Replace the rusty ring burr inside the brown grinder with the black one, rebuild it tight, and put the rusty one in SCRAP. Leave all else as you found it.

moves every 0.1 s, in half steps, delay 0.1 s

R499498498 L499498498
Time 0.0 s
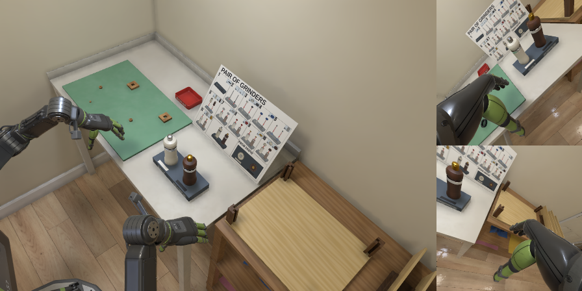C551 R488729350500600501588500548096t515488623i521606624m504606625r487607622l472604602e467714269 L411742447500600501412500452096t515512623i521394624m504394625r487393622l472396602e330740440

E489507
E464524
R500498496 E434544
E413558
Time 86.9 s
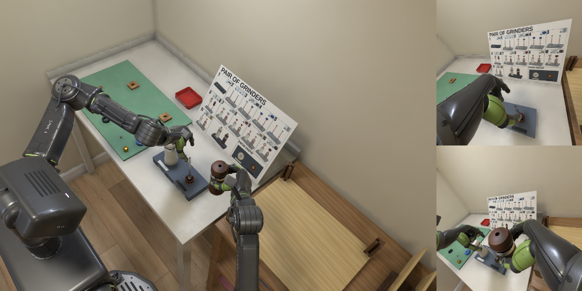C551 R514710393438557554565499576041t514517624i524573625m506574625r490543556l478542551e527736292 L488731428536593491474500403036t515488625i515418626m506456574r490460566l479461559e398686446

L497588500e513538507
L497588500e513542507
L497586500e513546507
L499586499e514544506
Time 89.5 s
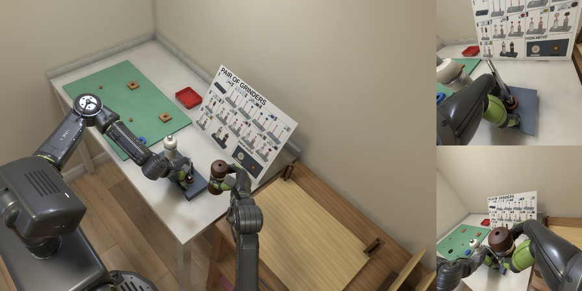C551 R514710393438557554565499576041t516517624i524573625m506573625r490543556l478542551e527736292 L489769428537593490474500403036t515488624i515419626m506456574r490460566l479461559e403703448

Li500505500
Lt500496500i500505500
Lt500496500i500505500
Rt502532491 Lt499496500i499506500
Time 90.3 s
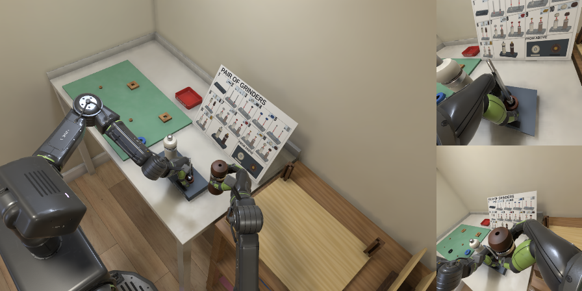C551 R514710393438557554565499576041t516517624i524573625m506573625r490543556l478542551e527736292 L489769428537593490474500403020t515478625i515430626m506456574r490460566l479461559e403703448

Lt500498499i501504499
Lt500495499i501510498m500500499r500499499
Lt500491498i501514497m500500497r500500497l501500498
Lt500488497i501514496
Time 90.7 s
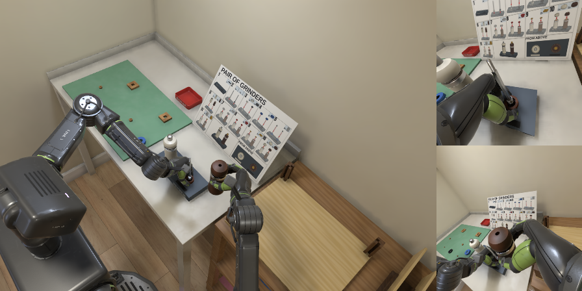C551 R514710393438557554565499576041t516517624i524573625m506573625r490543556l478542551e527736292 L489769428537593490474500403018t515478625i515432626m506456573r490460566l479461559e403703448

Lt501487497i502513497m500500497r500500497l501500497
Lt501489498i502511498m500500497r500500497
Lt500494499i501507499m500500497r500500497l500500497
Lt500495499i500506498m500500497r500500497
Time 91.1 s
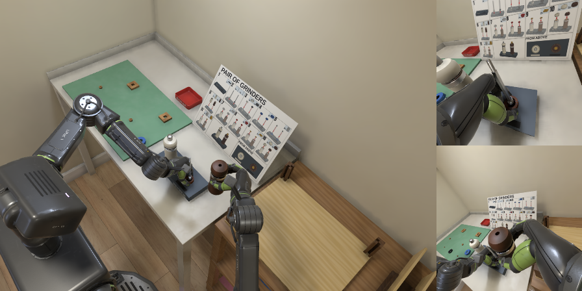C551 R514710393438557554565499576041t516517624i524573625m506573625r490543556l478542551e527736292 L489769428537593490474500403018t515477624i515432626m506456569r491460562l479461556e403703448

Lm500500497r500499498l500499499
L499490499m500500499
L499474499i501507499r499498500l500499500
L499460499
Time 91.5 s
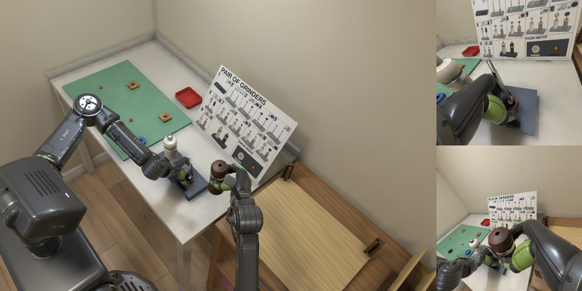C551 R514710393438557554565499576041t516517624i524573625m506573625r490543556l478542551e527736292 L489768428536593490474500403018t515477624i515432625m506456566r491459559l479460554e403702448

L497456500
L497446500
L499428501e490460496
L500412500e490450493
